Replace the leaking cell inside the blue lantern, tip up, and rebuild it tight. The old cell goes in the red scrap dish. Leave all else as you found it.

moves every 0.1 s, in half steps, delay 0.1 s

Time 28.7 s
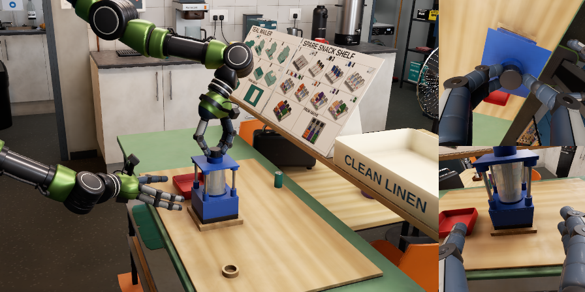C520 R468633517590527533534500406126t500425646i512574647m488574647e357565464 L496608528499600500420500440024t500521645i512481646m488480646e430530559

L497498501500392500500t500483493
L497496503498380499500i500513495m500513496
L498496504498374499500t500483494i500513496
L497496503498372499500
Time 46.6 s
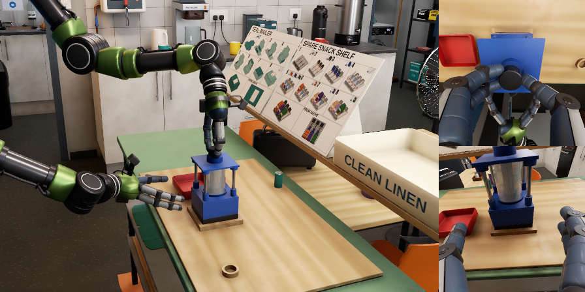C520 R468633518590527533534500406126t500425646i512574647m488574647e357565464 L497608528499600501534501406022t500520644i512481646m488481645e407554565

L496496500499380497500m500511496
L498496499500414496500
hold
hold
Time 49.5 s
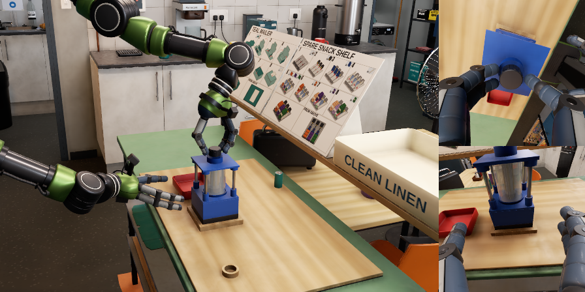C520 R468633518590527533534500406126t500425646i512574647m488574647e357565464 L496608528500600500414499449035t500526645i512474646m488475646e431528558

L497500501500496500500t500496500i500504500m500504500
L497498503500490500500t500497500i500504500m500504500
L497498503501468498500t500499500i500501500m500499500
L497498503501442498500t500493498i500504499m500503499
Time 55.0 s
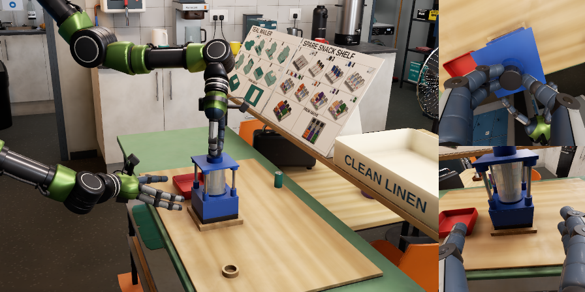C520 R468633518590527533534500406126t500425646i512574647m488574647e357565464 L497608528499600501497501400022t500520644i512481646m488481646e413550565

L497498501499372497500
L496498500499374497500
L496496500501380498500
L497496501499414497500t500485494i500511496m500510496
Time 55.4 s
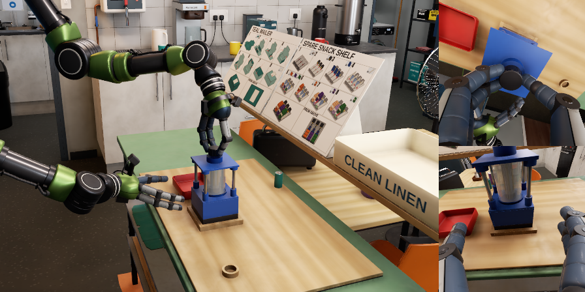C520 R468633518590527533534500406126t500425646i512574647m488574647e357565464 L497608529499600500566501425022t500520645i512481646m488481646e402557564

hold
Lt500485495m500509497
Lm500510497
Lt500487495i500509497m500508497
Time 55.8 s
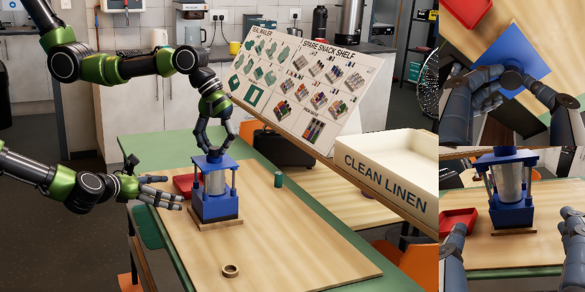C520 R468633518590527533534500406126t500425646i512574647m488574647e357565464 L497608529500600499589500455022t500520645i512481646m488481646e399559563

Lt500489496i500507498m500506498
Lt500495498i500504499m500503499
L496496500500504500500t500499500i500501500m500501500
L496498500500520500500t500501500i500499500m500499500
L496498500500544500500t500502500i500497500m500497500
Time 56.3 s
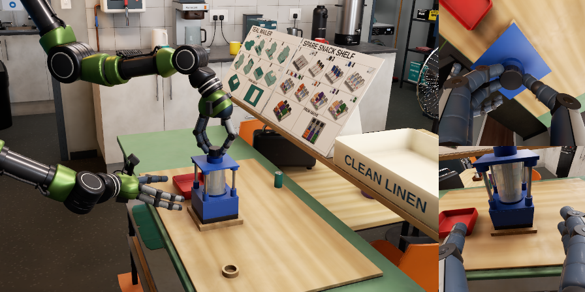C520 R468633518590527533534500406126t500425646i512574647m488574647e357565464 L497608529500600499589500454025t500522645i512480646m488481646e399559563

L496498500500574500500t500503500i500496500m500496500
L497498501500598500500
L499498502500616500500
L500498500498624499500m500499500
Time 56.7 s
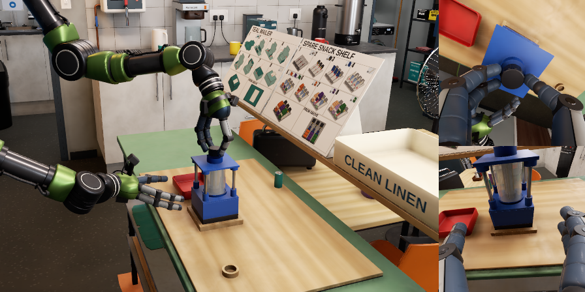C520 R468633518590527533534500406126t500425646i512574647m488574647e357565464 L496608529499600501560501420032t500525645i512477646m488477646e402558564

L500498500496626498500
L498496499496628498500t500501500i500499500m500498500
L497496501498628499500i500498500
L496496500498628499500t500501500
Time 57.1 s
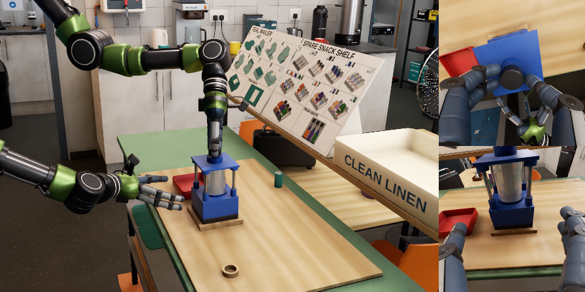C520 R468633518590527533534500406126t500425646i512574647m488574647e358565464 L497608529500600501490501401033t500526645i512476646m488476646e412551565

L496496500499626502500t500501500
L496496500499626502500m500499500
L496496500499604502500
L494496499499564502500
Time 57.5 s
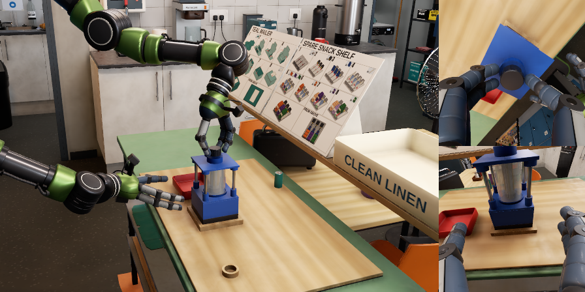C520 R468633518590527533534500406126t500425646i512574647m488574647e357565464 L497608529501600500425501434035t500527645i512474646m488475646e425537561

L494496499
hold
L495496502500502500500
hold
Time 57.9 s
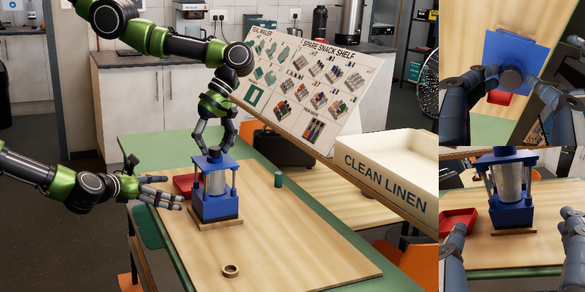C520 R468633517590527533534500406126t500425646i512574647m488574647e357565464 L496608528500600500414500449036t500527645i512474646m488474646e431529558

L497498501
hold
hold
Lt500496500i500504500m500503500
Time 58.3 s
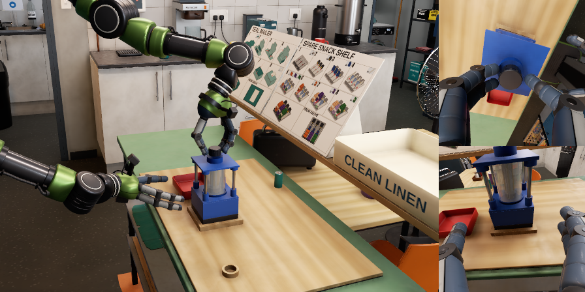C520 R468633518590527533534500406126t500425646i512574647m488574647e357565464 L496608528500600500414500449036t500527645i512474646m488474646e431529558

L499498502500498500500t500495500i500505500m500504500
L499498502500496500500t500495500
L497498501500490500500t500497500i500504500m500504500
L497498501500468500500t500498499i500501500m500501500
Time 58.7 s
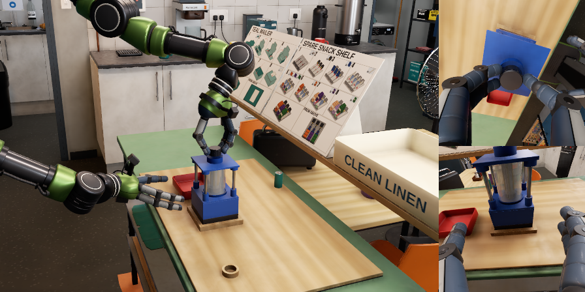C520 R468633518590527533534500406126t500425646i512574647m488574647e357565464 L497608528500600500414500448028t500523646i512479646m488478646e431528558

L497498501500442500500t500492497i500505498m500504499
L497498501501414498500t500485494i500510496m500509497
L497498503500392500500t500484494i500511496m500511496
L497496503498380499500t500483494i500511497m500512496
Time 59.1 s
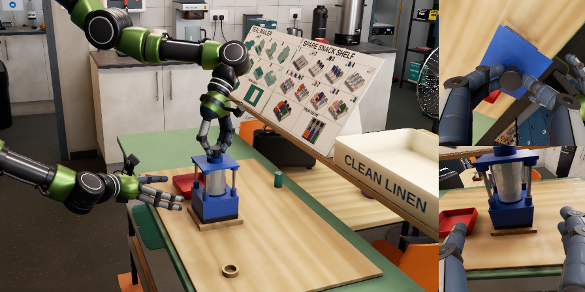C520 R468633517590527533534500406126t500425646i512574647m488574647e357565464 L497608528500600501438501421023t500520644i512482645m488480646e426536561

L497496503498374499500t500484494
L497496503498374499500t500483494m500513496
L497496501498372499500i500511496
L497496501498372499500
